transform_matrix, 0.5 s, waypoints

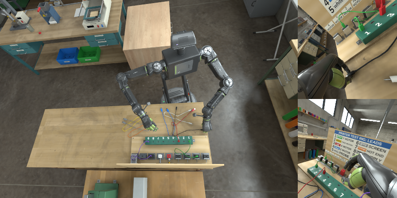R 500 -381 223, 42 45 -79, 88 0 47, 25, tips 15 27 125, 23 66 125, 6 67 125, -10 40 66, -21 39 59. L 590 21 14, 0 0 -100, -97 26 0, 0, tips 15 -35 123, 17 -56 124, 7 -44 70, -10 -40 62, -21 -40 56. Base. Camera 886 -349 1492, -46 -1 -89, 26 96 -15
right matrix: -0.209 0.884 0.418 0.500 0.891 -0.004 0.453 -0.381 0.402 0.467 -0.787 0.223; gripper: 0.025; thumb: 0.015 0.027 0.125; index: 0.023 0.066 0.125; middle: 0.006 0.067 0.125; ring: -0.010 0.040 0.066; little: -0.021 0.039 0.059
left matrix: -0.256 -0.967 0.004 0.590 -0.967 0.256 0.003 0.021 -0.004 -0.003 -1.000 0.014; gripper: 0.000; thumb: 0.015 -0.035 0.123; index: 0.017 -0.056 0.124; middle: 0.007 -0.044 0.070; ring: -0.010 -0.040 0.062; little: -0.021 -0.040 0.056
base: 0.000 0.000 0.000

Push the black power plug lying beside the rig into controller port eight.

right matrix: -0.208 0.883 0.420 0.499 0.892 -0.006 0.452 -0.381 0.402 0.469 -0.786 0.223; thumb: 0.014 0.027 0.124; index: 0.023 0.067 0.125; middle: 0.006 0.066 0.125
left matrix: -0.243 -0.970 0.006 0.590 -0.970 0.243 0.003 0.021 -0.005 -0.005 -1.000 0.012; thumb: 0.016 -0.045 0.120; index: 0.018 -0.047 0.120; middle: 0.007 -0.044 0.064; ring: -0.010 -0.040 0.058; little: -0.021 -0.040 0.053
